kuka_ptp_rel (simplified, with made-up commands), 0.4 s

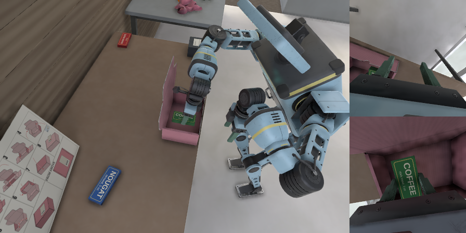R joints 137 -4 -102 70 -85 83 92, 567 68 868, 19 -7 -98, -33 -95 0, 55. L joints 129 55 -75 133 -84 99 -109, 409 215 930, 17 -2 -99, 12 99 0, 70. Torso joints 302. Base. Camera 775 793 1762, -14 -63 -77, -99 14 6

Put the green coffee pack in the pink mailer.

R: PTP_REL {A1 -5.02, A2 -0.51, A3 -3.19, A4 -0.35, A5 -3.69, A6 -4.27, A7 1.14}
R: GRIP(54.0)
L: PTP_REL {A1 0.02, A2 0.01, A3 0.01, A4 0.05, A5 0.02, A6 0.00, A7 0.04}
